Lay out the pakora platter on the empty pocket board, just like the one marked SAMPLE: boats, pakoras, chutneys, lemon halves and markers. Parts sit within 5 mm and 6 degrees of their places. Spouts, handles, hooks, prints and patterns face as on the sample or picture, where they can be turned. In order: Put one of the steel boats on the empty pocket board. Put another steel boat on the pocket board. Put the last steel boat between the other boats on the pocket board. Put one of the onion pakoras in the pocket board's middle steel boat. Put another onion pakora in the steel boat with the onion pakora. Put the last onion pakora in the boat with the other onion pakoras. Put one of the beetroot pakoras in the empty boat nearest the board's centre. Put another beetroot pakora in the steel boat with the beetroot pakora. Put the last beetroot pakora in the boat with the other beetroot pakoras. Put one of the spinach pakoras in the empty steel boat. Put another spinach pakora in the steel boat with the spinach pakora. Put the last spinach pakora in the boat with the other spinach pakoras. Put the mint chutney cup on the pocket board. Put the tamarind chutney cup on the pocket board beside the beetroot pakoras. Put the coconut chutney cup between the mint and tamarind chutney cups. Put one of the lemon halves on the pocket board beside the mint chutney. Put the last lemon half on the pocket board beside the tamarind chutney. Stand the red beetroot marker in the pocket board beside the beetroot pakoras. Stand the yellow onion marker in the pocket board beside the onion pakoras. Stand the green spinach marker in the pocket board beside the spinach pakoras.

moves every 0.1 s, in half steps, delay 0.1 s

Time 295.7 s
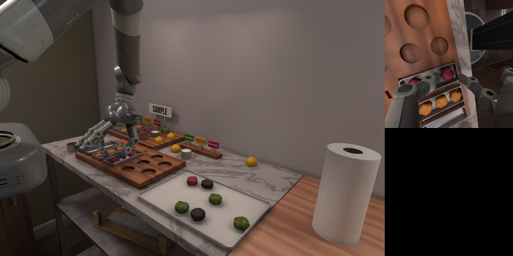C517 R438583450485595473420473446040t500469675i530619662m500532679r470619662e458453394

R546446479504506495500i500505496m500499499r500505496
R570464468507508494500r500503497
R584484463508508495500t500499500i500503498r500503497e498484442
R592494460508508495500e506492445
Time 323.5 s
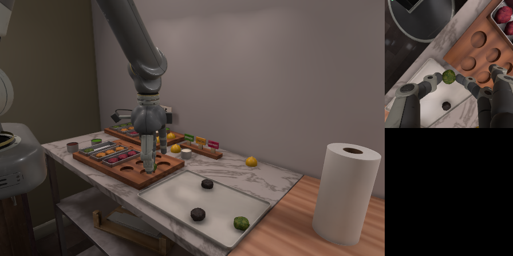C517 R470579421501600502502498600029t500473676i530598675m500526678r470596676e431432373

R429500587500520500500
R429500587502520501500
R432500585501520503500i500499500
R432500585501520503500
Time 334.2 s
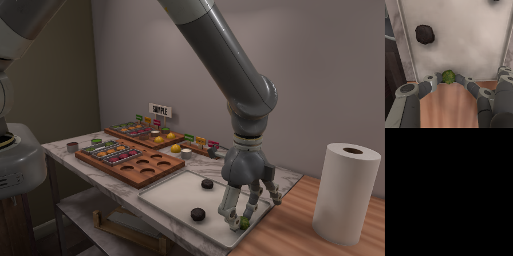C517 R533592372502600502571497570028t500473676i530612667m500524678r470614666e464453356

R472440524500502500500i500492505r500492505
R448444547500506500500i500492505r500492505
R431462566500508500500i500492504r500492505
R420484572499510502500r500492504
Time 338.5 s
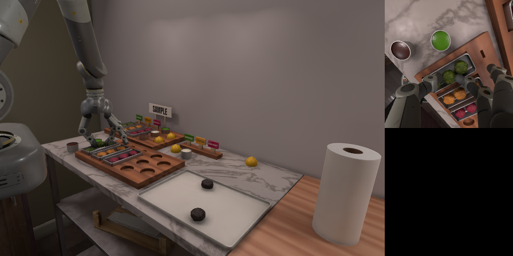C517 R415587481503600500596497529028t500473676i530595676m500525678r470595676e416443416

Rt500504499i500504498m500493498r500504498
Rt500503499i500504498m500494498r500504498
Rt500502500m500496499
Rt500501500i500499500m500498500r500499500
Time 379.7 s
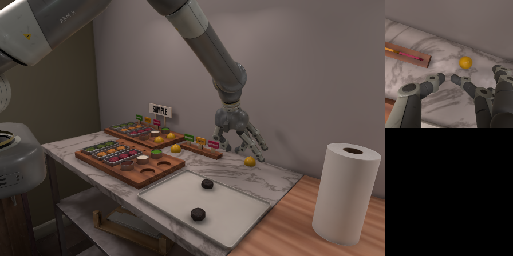C517 R542583458517593534591498459017t500477675i530616664m500518677r470617664e468460385

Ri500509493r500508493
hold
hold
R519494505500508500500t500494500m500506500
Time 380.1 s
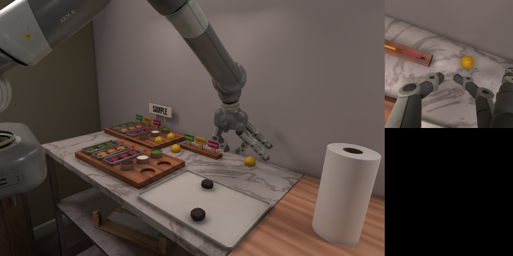C517 R542583458516593533591499459021t500477676i530624657m500521678r470624658e468460386

R541488509503516499500t500487500m500513500
R563492515504524500500
R574502515505530498500
R561512514505524498500
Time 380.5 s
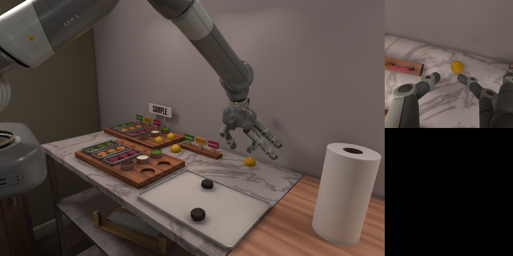C517 R552582461521592533584500446042t500467676i530625657m500532678r470624657e470463389

R539516510503516499500
R518512504501508498500
R506504502
hold
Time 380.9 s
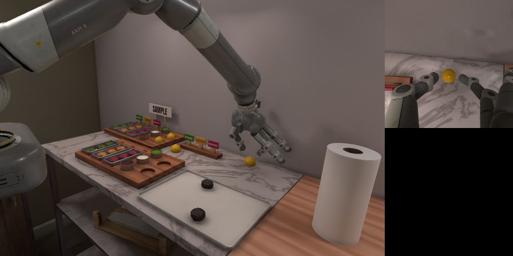C517 R560584463525592532578500438046t500464676i530625657m500534678r470624657e472469394

hold
hold
hold
R500520500
R500540500
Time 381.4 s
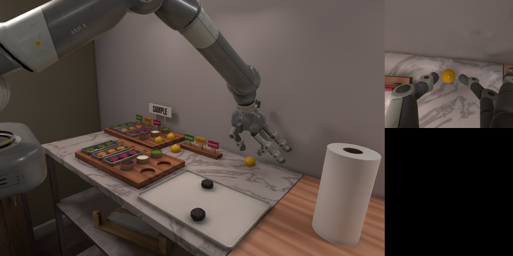C517 R560584462525591532578500438046t500464676i530625657m500534678r470624657e472469394

R500546500502502501500
R500536500
R501522498
R500508500t500504500m500496500
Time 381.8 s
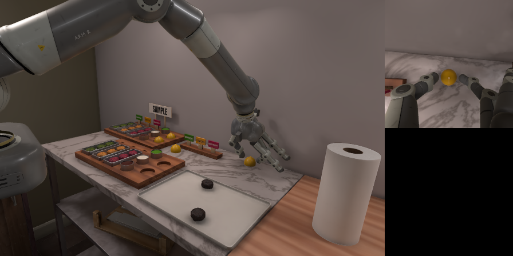C517 R560593462525591532578501437046t500464676i530625657m500534678r470624657e475473395

R500502500t500512500m500488500
Rt500512500m500488500
R500502500t500503499m500496499r500499500
Rt500504498i500497502m500493497r500495504
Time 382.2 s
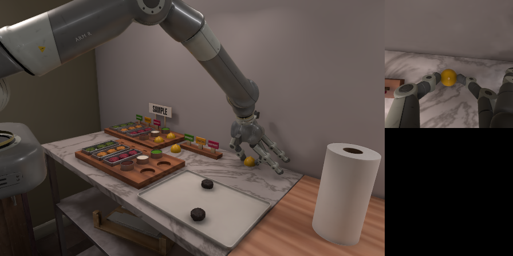C517 R560594462525591532578501437034t500471677i530625657m500528679r470624657e475474395

Rt500506497i500493506m500488495r500493506
Ri500493506r500492506
Rt500508498i500492506m500488497r500492506
Ri500492506r500492506
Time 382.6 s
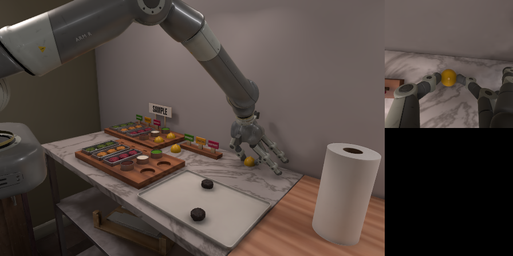C517 R560594462525591532578501437032t500471675i530618663m500527677r470616663e475474395

R500496500i500492506r500492505
R496476499500498500500i500492505r500492505
R488454498498494499500i500492505r500492505
R459446491496484500500r500492505
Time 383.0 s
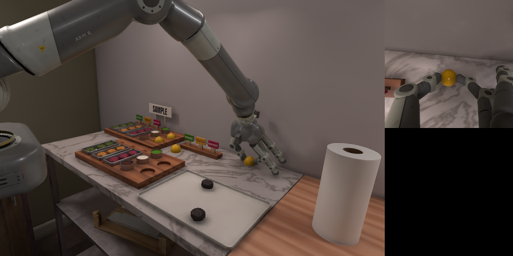C517 R560593462525591532578501438032t500471675i530610669m500526678r470608669e475473394

R426456485495472502500i500494504r500492504
R409476481495466502500i500494503r500492504
R403492479495462502500
R403500481497462503500e487468450
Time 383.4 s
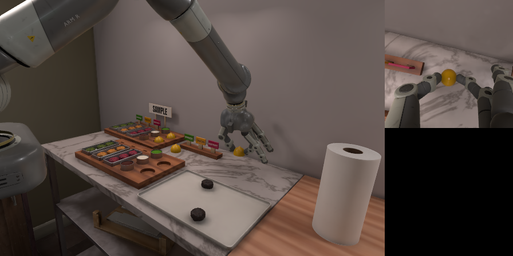C517 R546583459519592533588499453032t500472675i530602674m500526678r470598674e469461388

R403500481499462504500i500498501r500498501
R403500479499462504500i500497501
R403500481499462504500
R403500481500462504500
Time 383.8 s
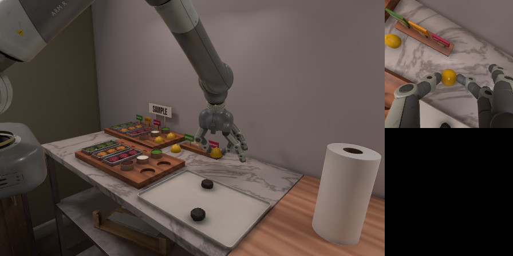C517 R521583455507593536599499483032t500472675i530597675m500526678r470595676e464453376

R403500481501460503500i500498501
R403502481501460503500
R403502481503462503500
R404504481505464504500
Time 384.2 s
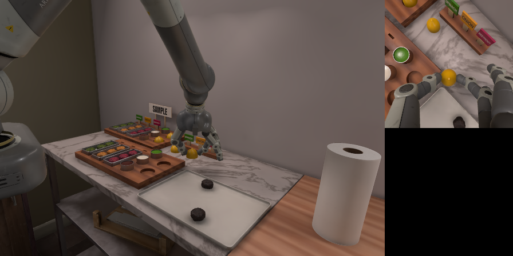C517 R500583450495593537599500512032t500472675i530595676m500526678r470595676e460449368

R411508482506466502500
R433514486504472501500
R456520492504482501500
R480514497
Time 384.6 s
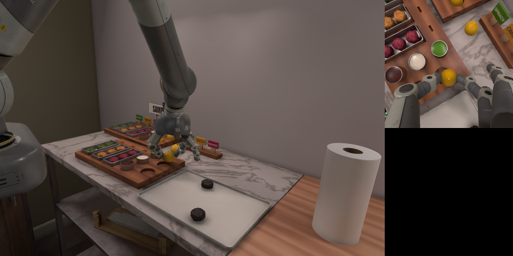C517 R484585447487592538594500533032t500472675i530594677m500526678r470595676e460448363

R493504497501498503500
R500500500
R502500501499500502500
hold
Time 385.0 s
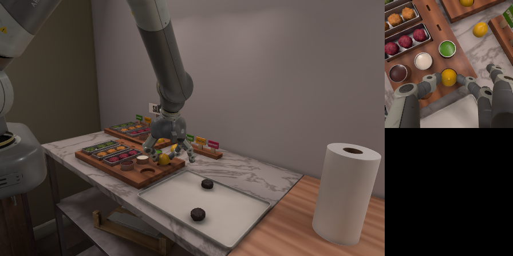C517 R481587446485591539593500536032t500472675i530594677m500526678r470595676e461450361

hold
hold
R500510500
R501520498
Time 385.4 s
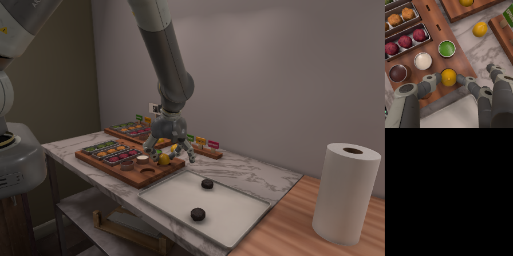C517 R481587447485591538593501536032t500472675i530594677m500526678r470595676e462450362

R501514498
R500504500
hold
hold
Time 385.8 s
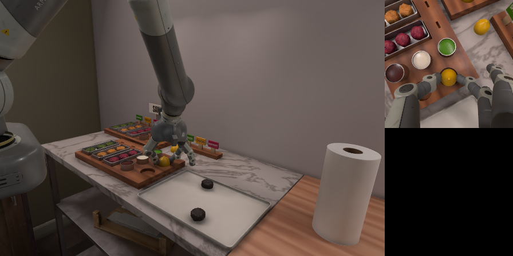C517 R481589446484591538593501536032t500472675i530594677m500526678r470595676e463451362

R499500502t500503499m500494498
Rt500500499m500499500
Rt500498500m500501500
R500494500t500497500m500503500
R498474499t500497500m500503499
R499452502498502499500i500506497m500502500r500505497e471474487
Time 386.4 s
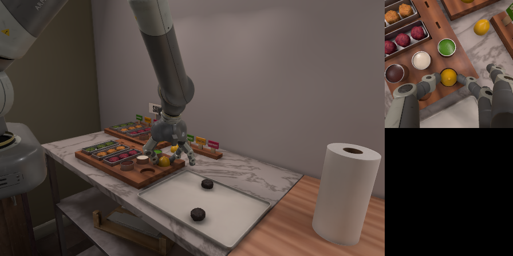C517 R481589447484591538593501536035t500470675i530594677m500528678r470595676e463451362

R501442513495510502500t500496500i500517491m500504500r500516491e461468507
R506446530490520505500i500523486r500517491e459466536
R505466543486528508500i500520486r500516490
R506486547485532507500i500513490r500514490
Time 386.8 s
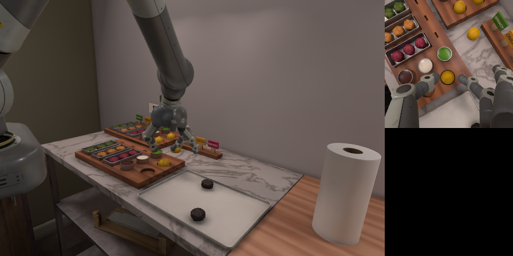C517 R482578450486592536596503529043t500466675i530609669m500532678r470608669e455444365

R508498546485532507500i500508493r500512491
R508498548485532505500i500505496
R508498548483534504500r500504496
R506500547484534503500
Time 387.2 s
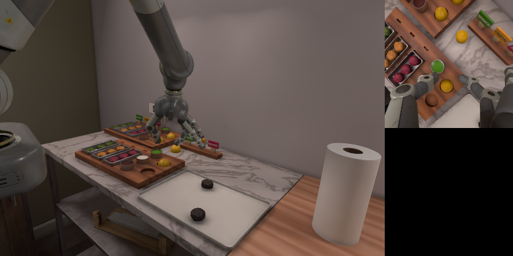C517 R483576460489595528599511503045t500465675i530623658m500533678r470623658e452443379

R506500547486534503500
R508500546487534501500
R508500546485534501500
R506498547485534499500
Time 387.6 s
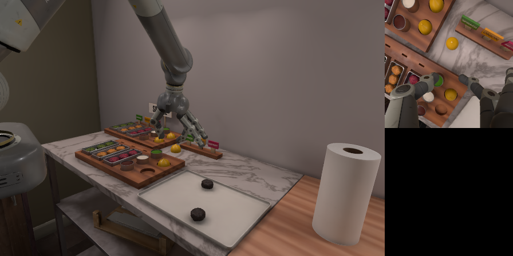C517 R485576471492598518595512472045t500465675i530624657m500533678r470624657e448446396

R506500547487534500500
R507500545487534500500
R508500546488534498500
R508502548489534496500
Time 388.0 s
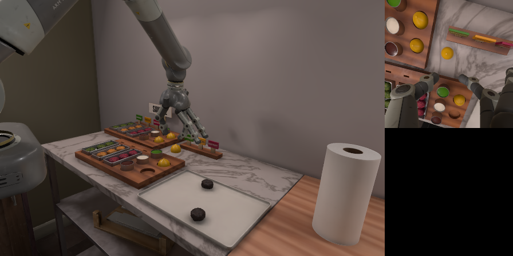C517 R486576480495599510586509450045t500465675i530624657m500533678r470624657e447450405

R506512547489534496500
R505524543489532496500
R504536529493522497500
R503540516496512499500e510530525
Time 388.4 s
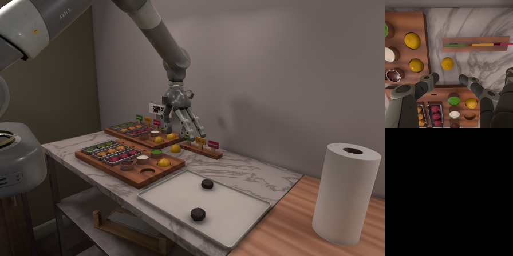C517 R488579490499600501570501429045t500465675i530624657m500533678r470624657e444457418

R502526505
hold
hold
hold
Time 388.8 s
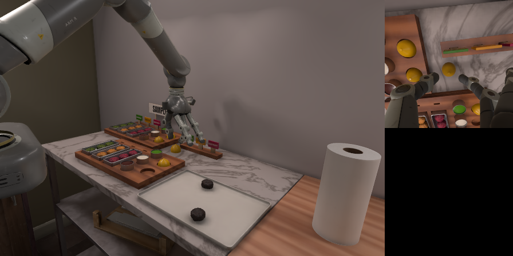C517 R489584492500600499566500425045t500465675i530624657m500533678r470624657e446461421

hold
R500520500
R501540498
R501546498
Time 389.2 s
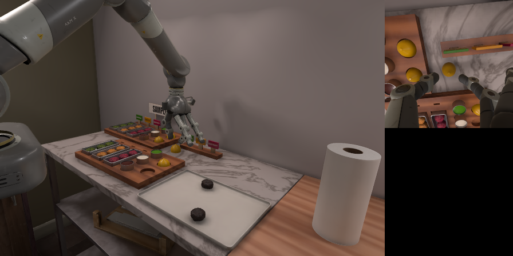C517 R489586492500600500566500425045t500465675i530624657m500533678r470624657e446462422

R500538500503500499500
R498522499
Rt500503500m500496500
R500500500t500511500m500488500
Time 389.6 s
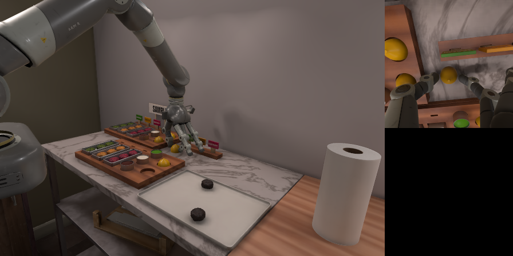C517 R488594492500600500566500425045t500465675i530624657m500533678r470624657e448465424

R500502500
R500502500t500501500m500498499
Rt500501499i500497503m500495498r500498502
Rt500504498i500493506m500490496r500495505
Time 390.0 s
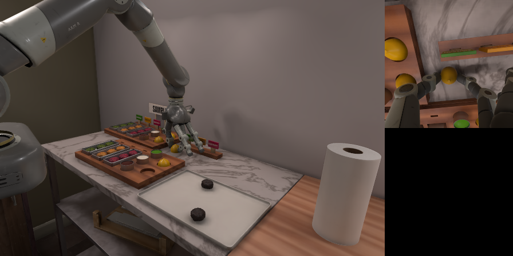C517 R488594492500600501566500425036t500470676i530624657m500528678r470624657e448465424

Rt500506498i500493506m500489497r500493506
Rt500507498i500492506m500488497r500492506
Ri500492506r500492506
R500496500t500507498i500492506r500492506
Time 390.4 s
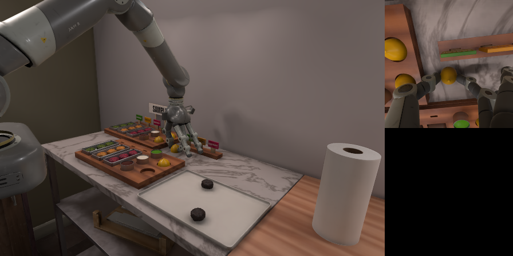C517 R489594492500600501566500425034t500470675i530617663m500527678r470617663e448465424

R500476500i500492505r500492505
R498452495i500492505m500490497r500492505
R491432478i500493504r500492505
R486422456i500493504r500492505
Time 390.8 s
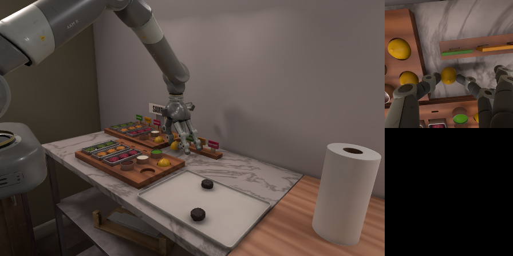C517 R488589491500600501566500425033t500470675i530607670m500526678r470608669e446462422

R478438432i500494503r500492505
R471464412
R468486403i500496502r500496502
R467496400i500496502e477454440
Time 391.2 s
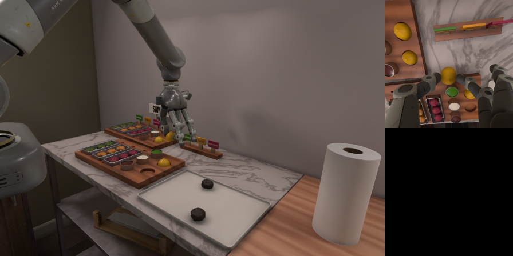C517 R483576475501600501566500425033t500470675i530599674m500526678r470599675e438445407

R468500398497500501500e477460440
R470500399
R467502400i500498500r500499500
R466508402
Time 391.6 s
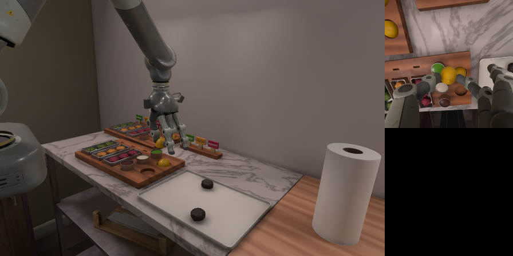C517 R477576455501600501566500425033t500470675i530596676m500526678r470597676e433439397

R470524408
R476540421r500499500
R484546451
R493542478
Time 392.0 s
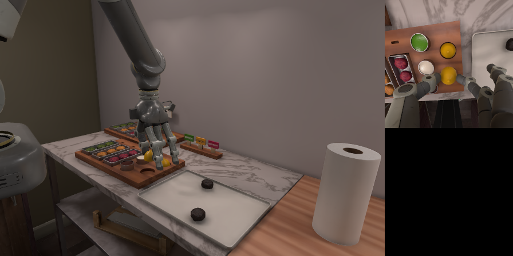C517 R470582433500600501566500425033t500470675i530595676m500526678r470595676e430435389

R498526495
hold
R500498500
hold
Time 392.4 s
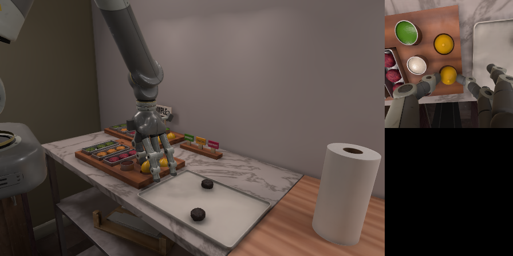C517 R469587432500600500566500425033t500470675i530595676m500526678r470595676e432436391

hold
R500510500
R498518499
R498514499
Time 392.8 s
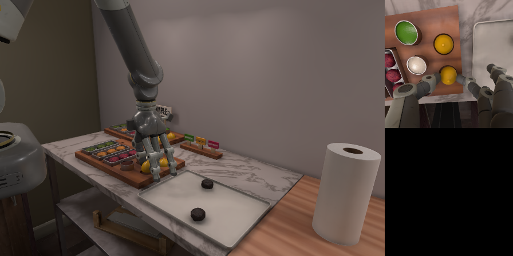C517 R469588432500600500566500425033t500470675i530595676m500526678r470595676e433437392

hold
hold
hold
Rt500505499m500492498
R500498500t500502500m500497500
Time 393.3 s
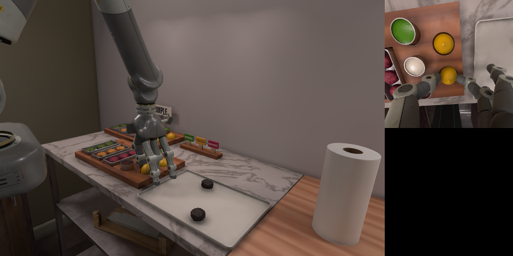C517 R469589432500600500566500425033t500470675i530595676m500526678r470595676e433437392

Rt500499500m500501500
R500494500t500498500m500502500
R500474500t500497500m500503500
R503450503500502500500t500501500i500530481m500498499r500530481
R515432512501510503500t500504499i500527483m500493498r500527483
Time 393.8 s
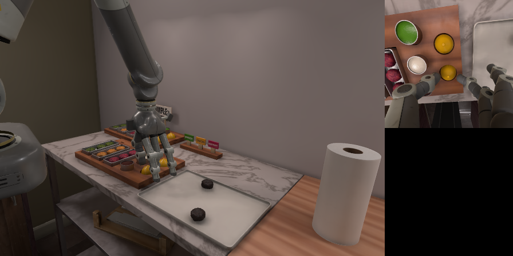C517 R469585432500600500566500425038t500468675i530596675m500529678r470596676e432436391

R530430524502520505500t500502500i500523484m500497500r500523484
R543452533504528508500t500504501i500509493m500497501
R549480540503534510500t500503501m500498501
R554496544503538510500t500504500
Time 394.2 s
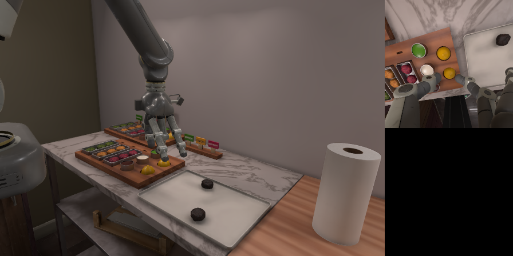C517 R476573438497600503552504415030t500471676i530624657m500524678r470624658e428433387

R556500544503538510500t500502499m500497499
R553500541503536510500t500505499i500496503m500493498r500497503e549530523
R553502541503536510500t500501500i500499500m500498500r500501500
R555500542501536509500t500503499i500498502m500496499r500497502
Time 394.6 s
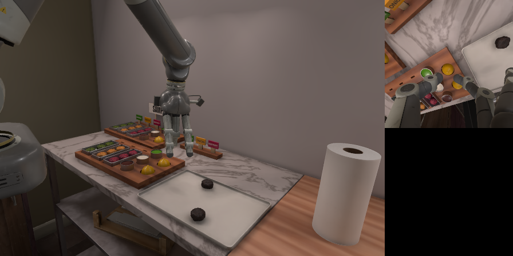C517 R488573448490599506526508404021t500475675i530623659m500519677r470624658e438439393

R552500543500536511500t500500501i500503498m500504501r500501499
R552500543500536511500r500503497
R555500542500536511500r500503497
R554500544500536511500r500505496
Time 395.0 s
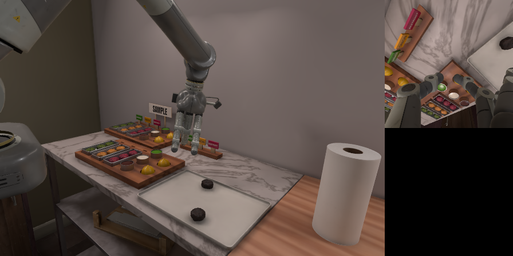C517 R501573458483598509493508401024t500475676i530625657m500522678r470621660e449449401

R552502543500536511500
R552502543498534510500
R555500542498534512500r500503497
R554500544498536512500
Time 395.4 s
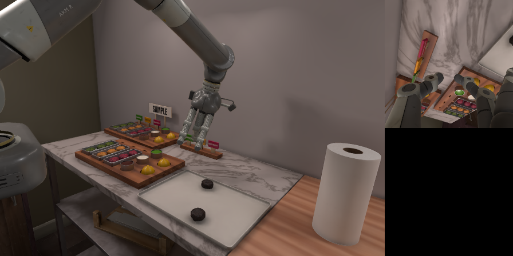C517 R511573467478597512470505405024t500475676i530625657m500522678r470623658e455457406

R553502541498536512500
R550504542498534512500r500503497
R550508538496532511500
R540516530496524509500
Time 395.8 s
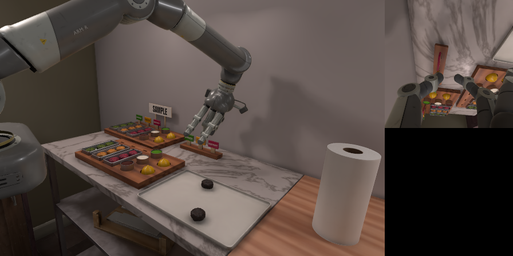C517 R523573476472595516445498417024t500475676i530625657m500522678r470622659e464472413

R525520520500516506500
R512512509
hold
hold
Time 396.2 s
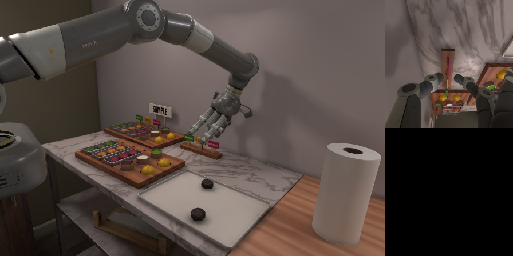C517 R527576480470594518437494423024t500475676i530625657m500522678r470622659e469483416

R500500500
hold
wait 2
R500520500500502500500
R502540501e509516499
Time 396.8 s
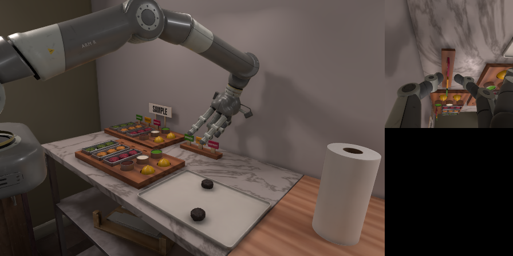C517 R527576480470594518437495422024t500475676i530625657m500522678r470622659e469483416

R502546501e511520500
R503538499t500505500m500497501r500503497e506516500
R498524499t500506500m500496501e504510501
Rm500495500e500502500
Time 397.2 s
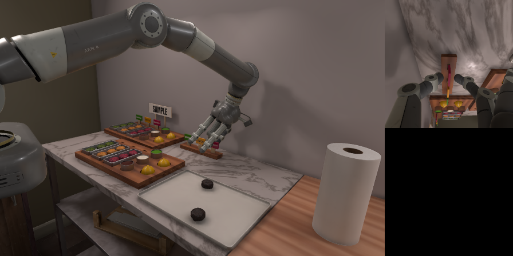C517 R528585480470594518436495423023t500476676i530625657m500522678r470622659e471487416

R500500500t500506500m500494500r500503497
Rt500506500m500494500
Rt500506500m500494500
Rt500506500m500494500
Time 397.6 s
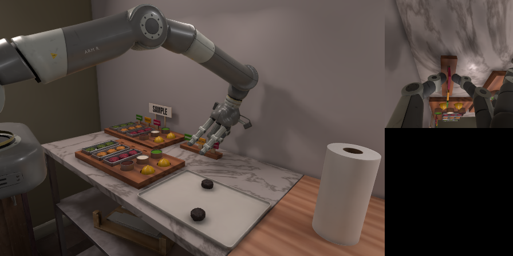C517 R528586480470594518436495423010t500483676i530625657m500516679r470621660e471487416

Rt500506500m500494500
Rt500501499m500498499
Rt500509495i500498502m500484492r500502498
Rt500518490i500494505m500470483r500498501
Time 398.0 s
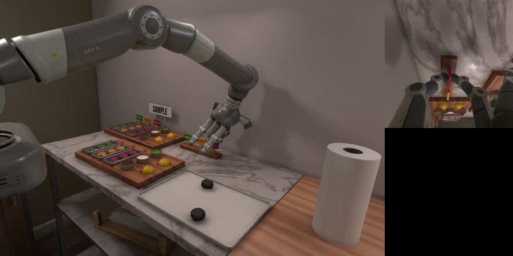C517 R528586480470594518436495423002t500487677i530625657m500512679r470621660e471487416

R500498500t500525486i500491508m500462476r500495504
R500484500i500492507m500463477r500493505
R497466501i500492506r500495504
R487452500t500523488i500492506r500497502
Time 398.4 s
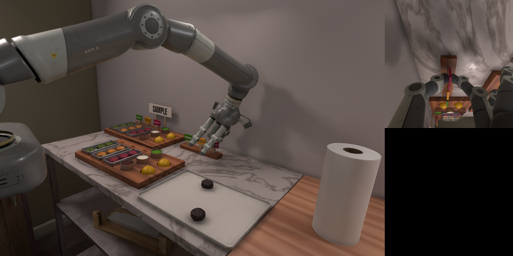C517 R528585480470594518436495423000t500489675i530617663m500510677r470612667e471487416

R471448498i500494504
R439454497
R408468495r500501499
R393482496498498499500
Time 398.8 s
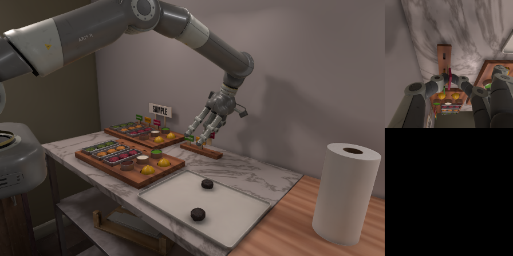C517 R521575480471594519436495423000t500489675i530606672m500510677r470606672e465475414

R389494495
R389500495e446436484
R389500495
R389498495
